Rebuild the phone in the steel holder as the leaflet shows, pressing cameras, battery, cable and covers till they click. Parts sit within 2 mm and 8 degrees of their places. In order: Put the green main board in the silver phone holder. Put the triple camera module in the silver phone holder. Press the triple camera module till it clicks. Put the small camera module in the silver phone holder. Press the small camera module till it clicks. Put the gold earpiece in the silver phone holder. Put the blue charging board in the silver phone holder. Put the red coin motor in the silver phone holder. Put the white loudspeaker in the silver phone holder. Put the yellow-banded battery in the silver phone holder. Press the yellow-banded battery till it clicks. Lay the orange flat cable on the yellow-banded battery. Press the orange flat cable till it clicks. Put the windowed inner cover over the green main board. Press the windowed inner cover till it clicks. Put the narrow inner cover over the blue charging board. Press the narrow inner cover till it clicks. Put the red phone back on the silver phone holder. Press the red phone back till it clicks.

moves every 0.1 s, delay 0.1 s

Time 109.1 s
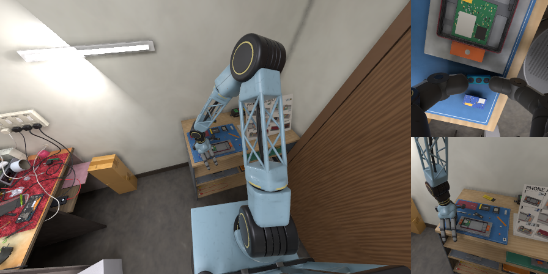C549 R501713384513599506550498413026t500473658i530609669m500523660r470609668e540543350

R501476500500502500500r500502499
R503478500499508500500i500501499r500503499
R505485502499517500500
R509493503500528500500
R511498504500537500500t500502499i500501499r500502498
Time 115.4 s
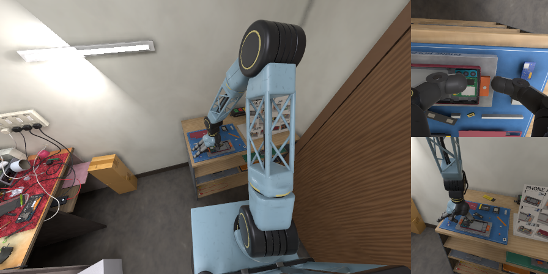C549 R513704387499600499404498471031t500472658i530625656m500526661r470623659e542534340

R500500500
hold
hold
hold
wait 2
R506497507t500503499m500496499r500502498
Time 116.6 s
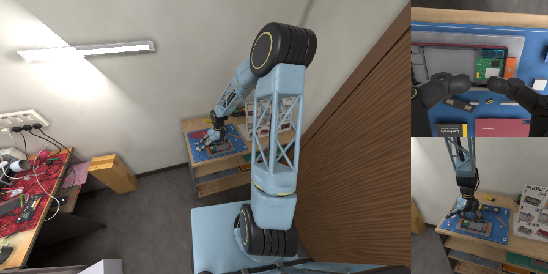C549 R522703399497600498404497471019t500477658i530625656m500520660r470622659e550536343

R529500538t500503500m500498500
R530500539500500502500t500501499m500497499r500502498
R529500539t500505497i500495504m500491496r500499500
R528500537500500502500t500502500i500501500m500500501r500503497e518516513
R522502528t500503499i500499501m500496499r500502498e513514511
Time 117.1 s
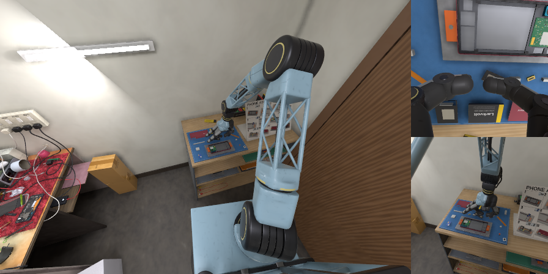C549 R538703422493600497405492471008t500481657i530622659m500512658r470619662e566546352

R514505519t500500501i500503498m500504502r500505496
R506512509m500503501r500505496
R502516503
R500515499
R500510499
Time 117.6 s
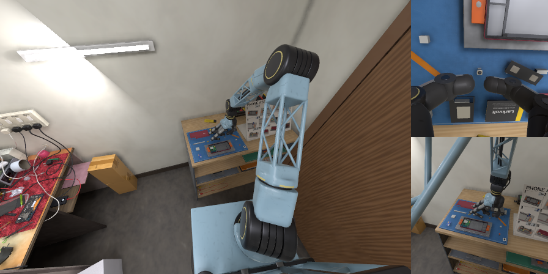C549 R542708427493600496405492471011t500481657i530624658m500516660r470624658e568551356

hold
hold
R500500500
hold
hold
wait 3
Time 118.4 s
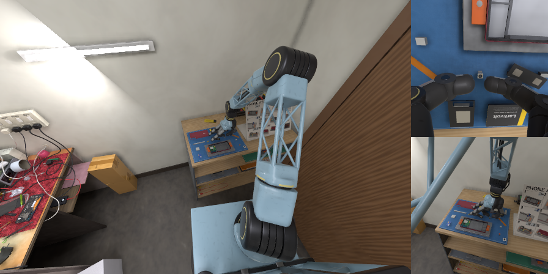C549 R542710427493600497405492471012t500481657i530624658m500516660r470624657e568552357

R499505500
R498510499
R498509500500500501500
R499505500
hold
hold
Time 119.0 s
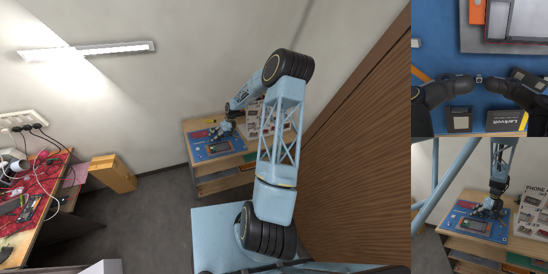C549 R541713427492600497405491471012t500481657i530624658m500516660r470624657e568554359

Rt500502500m500499500
Rt500505500m500495500
hold
Rt500504500m500495500
Rt500504500m500495500
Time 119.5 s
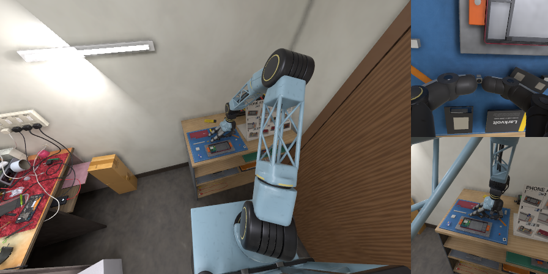C549 R541713427492600497405491471003t500486657i530624658m500512660r470624657e569554359

Rm500495500
Rt500499500m500499499
Rt500501498i500498501m500496497r500497502
Ri500495504r500494505
Rt500503499i500494505m500496498r500493506
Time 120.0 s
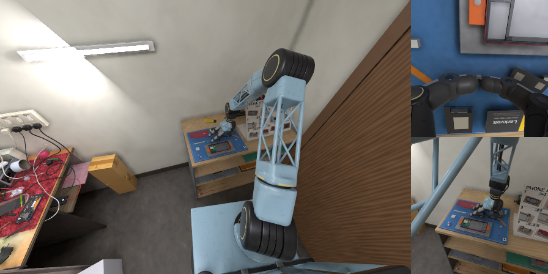C549 R541713427492600497405491471001t500486658i530621660m500511660r470622659e569554359

Ri500497503r500492506
Ri500499501r500492506
Rr500493505
R500500500t500502499r500493505
R500499500r500495503
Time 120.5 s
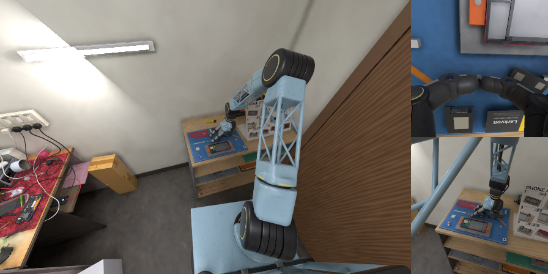C549 R541713427492600497405491471001t500486658i530615665m500511660r470612667e569554359

R500497500
R500492500i500501499m500497499r500500499
R500487500r500502499
R500481500r500503498
R499477499500502500500i500503497
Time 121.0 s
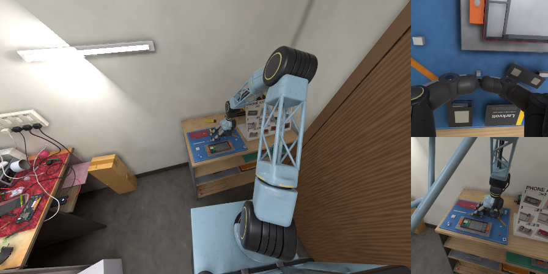C549 R541708427492600497405491471001t500486658i530613667m500511660r470610668e569551356

R494479495500508500500r500502499
R488486489500517500500
R479494483500529500500
R473498478500539500500i500506495r500501499
R470499476500542500500
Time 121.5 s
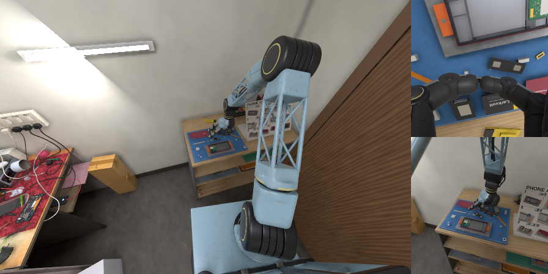C549 R535702422492600500400492503001t500486658i530611668m500511660r470612667e563544351

R470500476500542500500
R472500476499541500500
R472499477499539500500
R473500478500537500500
R474500480500536500500
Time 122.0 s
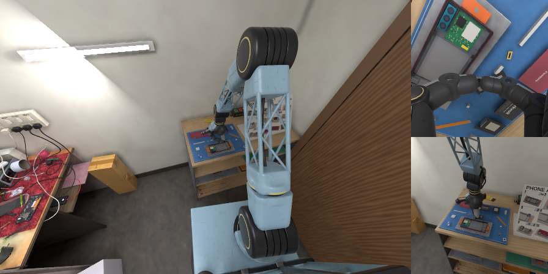C549 R520702409494600505429492570001t500486658i530611668m500511660r470612666e541537343

R476500481499534500500
R481501485499527500500
R487503490500518500500
R494510494500509500500
R498516498
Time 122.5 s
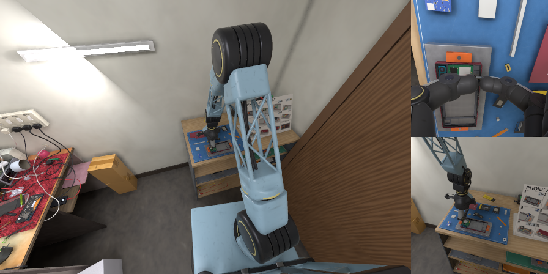C549 R511703401498600507471493595001t500486658i530611668m500511660r470613666e524534337

R500515500
R500510500
R500504500
hold
hold
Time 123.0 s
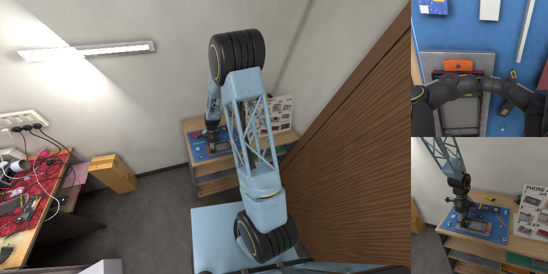C549 R510708401498600507471493595001t500486658i530611668m500511660r470613666e522538340

hold
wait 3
R500502500
R500504500
R501504500
hold
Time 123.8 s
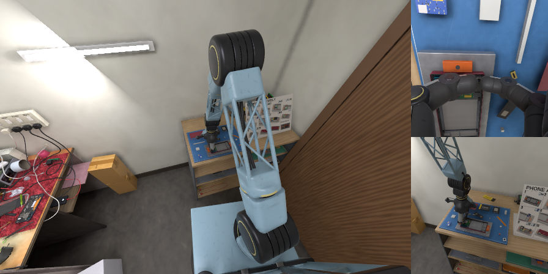C549 R510709401498600507471493595001t500486658i530611668m500511660r470613666e522538341

R500500500
hold
Rt500501499i500505496m500498499
Ri500502499m500499500
Rt500499500i500501500m500501500
hold
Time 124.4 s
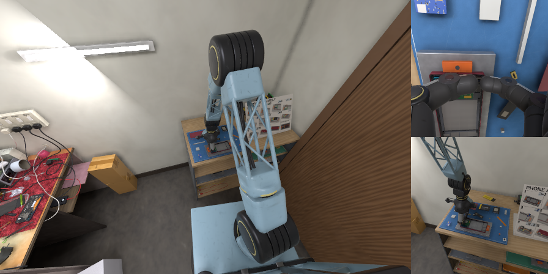C549 R510709401498600507471493595001t500486658i530611668m500511660r470613666e522539341

Rt500498500m500502500
Rt500497500i500504497m500504500r500504497
Rt500495500i500505496m500506500
hold
Rm500503500
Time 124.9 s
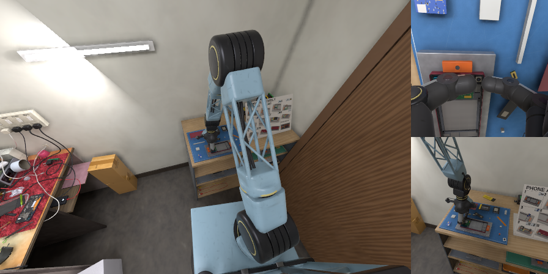C549 R510709401498600507471493595008t500483658i530613667m500514660r470615665e522539341

Rt500498500
Rt500498500
R500497500t500499500
R500494500
R500494500t500501501i500507495r500504497
Ri500505496r500506495
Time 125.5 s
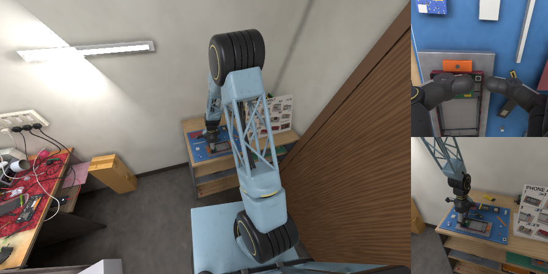C549 R510708401498600507471493595014t500480658i530613667m500517660r470616664e522538340

Rt500501500i500505496r500507495
Ri500505496r500505496
R500500501
R499502506498500499500i500505496r500501499
R499504510496501498500i500505496
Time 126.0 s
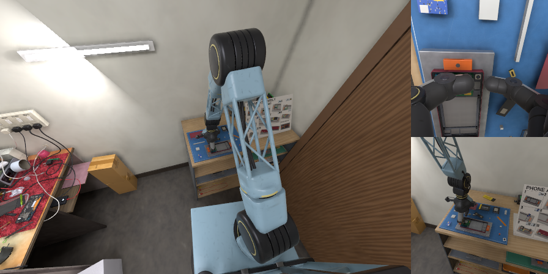C549 R510708401498600507471493595013t500481658i530617663m500517660r470624658e522538340

R499506508496501499500i500505496
R500505503i500505495
R501504500
R500504499
R500505500i500501499
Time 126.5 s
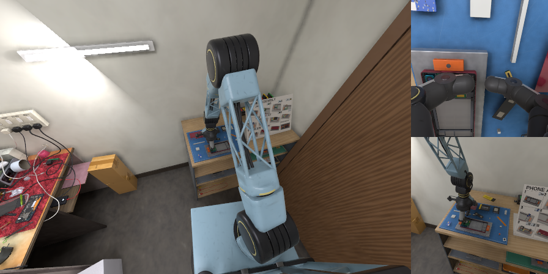C549 R510710404499600502472498596012t500481657i530623658m500517660r470624657e520541344

R500506500
Rt500499502
hold
R499502501t500498504
R499500501e495500498
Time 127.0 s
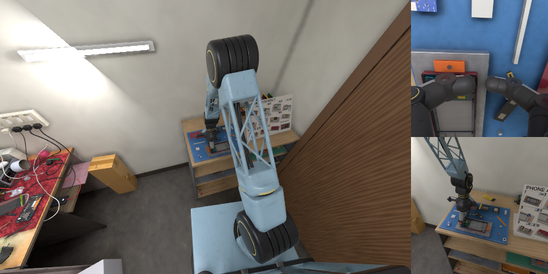C549 R510711404499600502472498596011t500482655i530625657m500517660r470624657e520542344

R499498501t500497505e496499497
R500496500
R502495500
R504495501t500499501
R504497501t500501499
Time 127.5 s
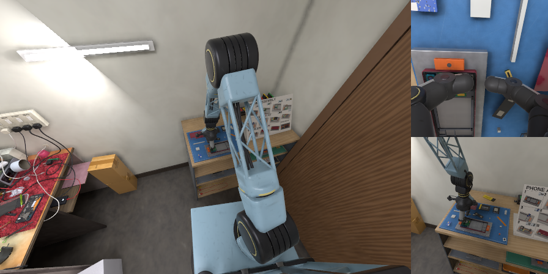C549 R510709404499600502472498596014t500480660i530625657m500517660r470624657e520540342

Rt500501498
hold
hold
Rt500501499
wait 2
R497501499
R495503498499499499500
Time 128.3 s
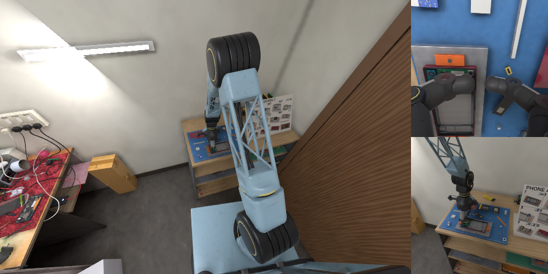C549 R511708404499600502472498596013t500481658i530625657m500517660r470624657e520540342

R496504499
R499505500
R501505500
R500506499
R500507500
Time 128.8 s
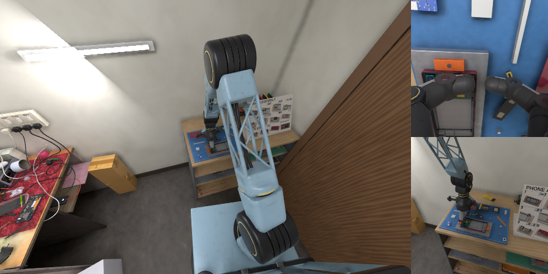C549 R510710404500600501471499596012t500482657i530625657m500517660r470624657e518541343

R500508500
Rt500498503
hold
R499502501
R499499501t500497505
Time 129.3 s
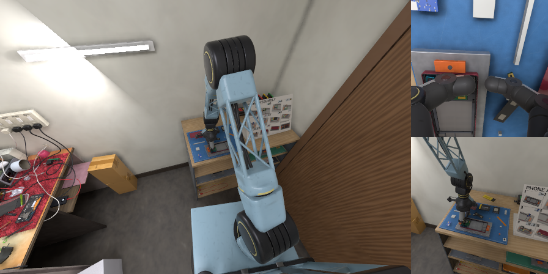C549 R510711404500600501471499596011t500482655i530624657m500517660r470624657e518542344

R500497501t500497505
R500494500
R500490500
R500488500t500500499
R500492500t500501498
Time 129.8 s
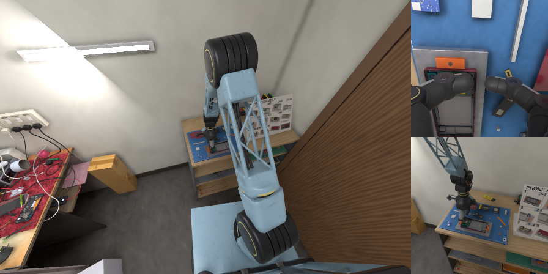C549 R510707404500600501471499596014t500480660i530624657m500517660r470624657e519539341

R500497500
hold
hold
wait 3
R500496500
R500491500t500498500m500502500
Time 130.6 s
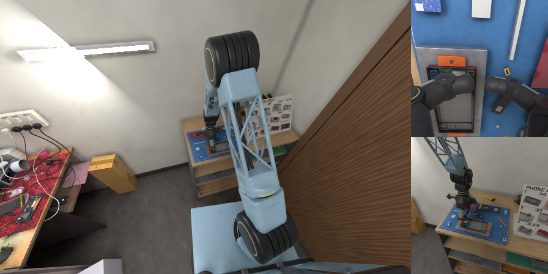C549 R510705404500600501471499596013t500481658i530624657m500517660r470624657e519539340

R500486499t500495500m500505500
R500485499500499500500t500492500m500508500
R500489501501492500500t500489500m500510500
R501496501502483501500t500488501m500511500
R501500502502471501500t500488502m500512502
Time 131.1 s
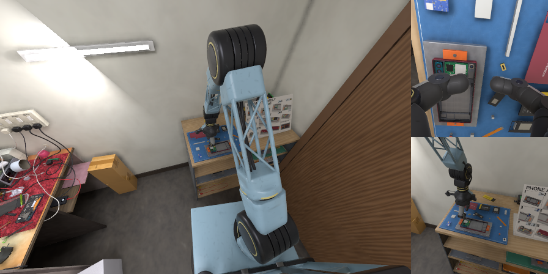C549 R510700404499600503459497591034t500470658i530624657m500528660r470624657e523535337

R501500503503462502500t500488507m500512507
R500500503503458503500t500491507m500509508
R501500503503458503500
R501500503502458503500
R500500502501459504500
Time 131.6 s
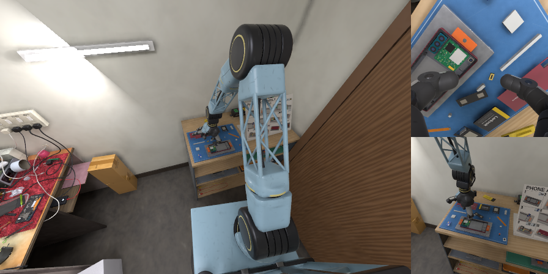C549 R510700405492600505412491546059t500458666i530624657m500540668r470624657e536535340

R500500503501459504500
R501501504500458505500
R500501504499458504500
R501501504499458504500t500499500e534517516
R499500503498457504500e529519516
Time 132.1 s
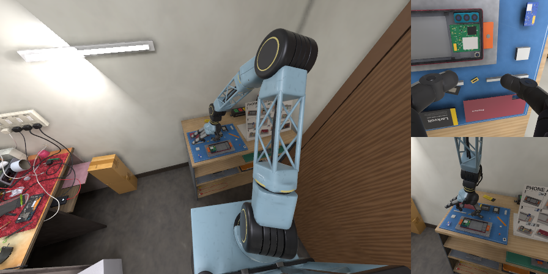C549 R509700407484599494408483464059t500458666i530624657m500540669r470624657e559542349

R499500503497457504500
R499501504497458503500
R499501504496458503500
R498501504496458502500
R499501504496458501500
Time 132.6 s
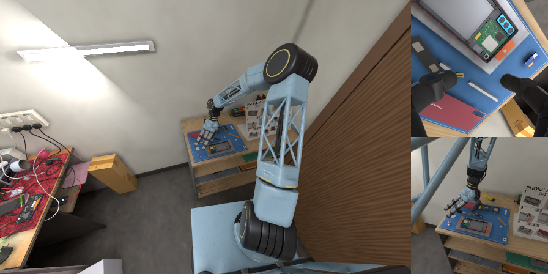C549 R509700409490597477462475411060t500457667i530624657m500540669r470624657e570554359

R497500503496457500500
R497500503496458500500
R498501503496467499500
R499501501497479499500
R499507500499490499500
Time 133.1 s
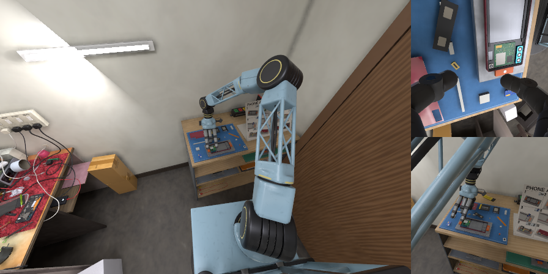C549 R509700410506595469520469407060t500457667i530624657m500540669r470624657e568562365

R499513500
R500514500
R500510500500500500500
R500505500
R500502500
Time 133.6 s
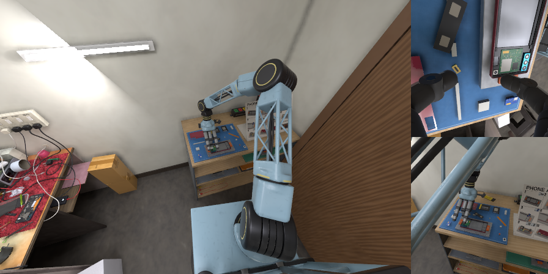C549 R508705410508595469525468409060t500457667i530624657m500540669r470624657e566566368

hold
hold
hold
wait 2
R500503500
R500507501
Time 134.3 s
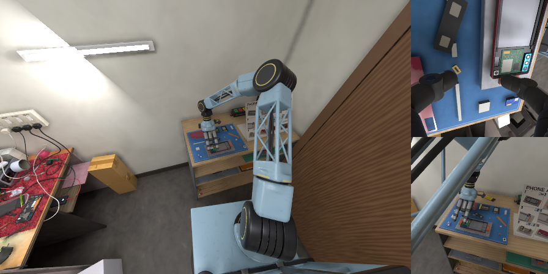C549 R508706410508595469525468409060t500457667i530624657m500540669r470624657e566566368

R500508501
R500506500
R501502497501500500500
R501500494
R502499493
